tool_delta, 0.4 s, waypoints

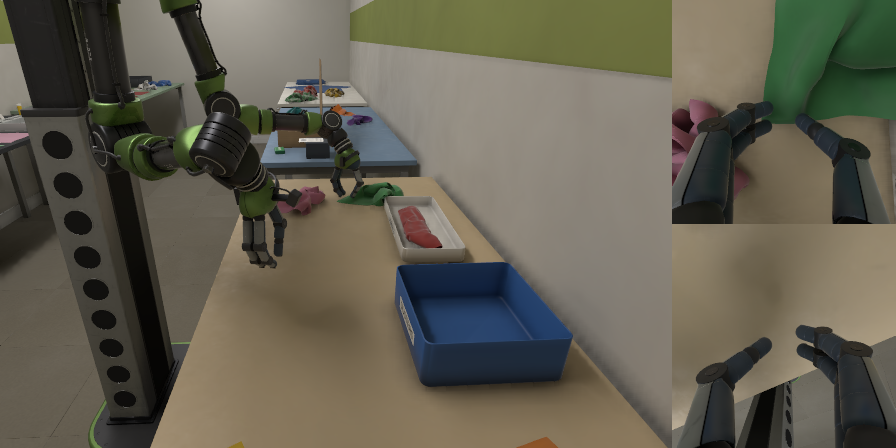R -119 371 701, 14 99 -3, -35 2 -94, 26, tips 0 -22 145, 12 21 146, -12 21 147. L 38 491 1378, 0 100 -1, 87 0 -50, 24, tips 0 21 146, 12 -20 147, -12 -20 146. Base. Camera 524, 0 40 91, 100 0 0

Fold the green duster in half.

R500500500500500500499t500500500i500500500m500500500 L500500516500500500501t500500500i500500500m500500500 B500500500
